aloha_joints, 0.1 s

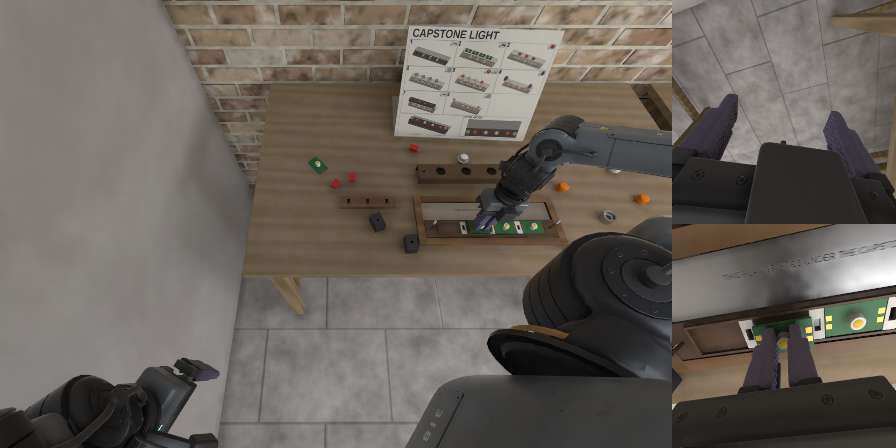R joints 80 124 -113 117 -61 -5 -49, 109 -568 879, -1 7 -100, -78 -62 -4, 14. L joints 141 21 -132 134 -45 21 -155, 340 121 1077, 0 0 -100, 20 -98 0, 94. Torso joints 454. Base. Head -52 63. Camera 199 -50 1567, 28 -36 -89, -79 -62 0
[2.453, 0.370, -2.304, 2.342, -0.783, 0.375, -2.700, 1.00, 1.403, 2.171, -1.981, 2.047, -1.057, -0.084, -0.855, 0.15, 0.454, 0.000, 0.000, 0.000, -0.906, 1.100]

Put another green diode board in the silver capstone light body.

[2.453, 0.370, -2.304, 2.342, -0.783, 0.375, -2.701, 1.00, 1.404, 2.166, -1.984, 2.045, -1.054, -0.086, -0.855, 0.00, 0.454, 0.000, 0.000, 0.000, -0.904, 1.100]
